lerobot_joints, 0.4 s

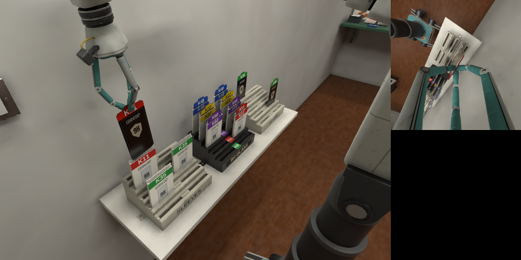R joints 102 -4 -95 82 103 -93 84, 520 169 386, -2 -12 -99, 100 2 -3, 0, tips 0 -6 199, 4 3 199, -6 3 198. Torso joints 474. Base. Camera 65 448 698, 51 -61 -60, -76 -65 0
{"j1.pos": 101.8, "j2.pos": -4.3, "j3.pos": -95.4, "j4.pos": 81.8, "j5.pos": 103.0, "j6.pos": -92.6, "j7.pos": 84.0, "grip.pos": 0, "thumb_x.pos": 0.0, "thumb_y.pos": -6.1, "thumb_z.pos": 199.1, "index_x.pos": 3.7, "index_y.pos": 3.5, "index_z.pos": 198.8, "middle_x.pos": -5.5, "middle_y.pos": 3.4, "middle_z.pos": 198.4, "t1.pos": 473.5, "forward.pos": 0.0, "left.pos": 0.0, "turn_left.pos": 0.0}

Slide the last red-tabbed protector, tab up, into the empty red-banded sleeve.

{"j1.pos": 101.1, "j2.pos": -4.8, "j3.pos": -96.1, "j4.pos": 80.5, "j5.pos": 102.4, "j6.pos": -92.0, "j7.pos": 83.2, "grip.pos": 4, "thumb_x.pos": 1.0, "thumb_y.pos": 8.8, "thumb_z.pos": 193.2, "index_x.pos": -8.3, "index_y.pos": -9.5, "index_z.pos": 191.8, "middle_x.pos": 4.5, "middle_y.pos": -6.6, "middle_z.pos": 193.3, "t1.pos": 473.3, "forward.pos": 0.0, "left.pos": 0.0, "turn_left.pos": 0.0}
